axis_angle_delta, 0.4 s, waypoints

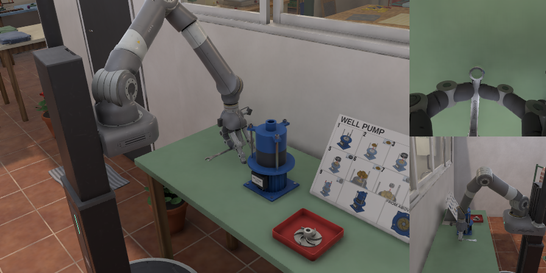R 509 1 64, 1 0 -100, 1 -100 0, 4, tips 0 -17 158, 30 107 170, 0 11 160, -30 108 169. Camera -330 -1245 891, 44 78 -45, 85 -53 -8

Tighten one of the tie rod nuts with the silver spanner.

position: 0.5 -0.5 8.9; rotation: 0.45 0.79 -0.42 1.3; gripper: 0.0; thumb: 0.0 0.5 -0.3; index: 0.0 -0.7 0.4; middle: 0.0 -0.8 -0.4; ring: 0.0 -1.1 0.6
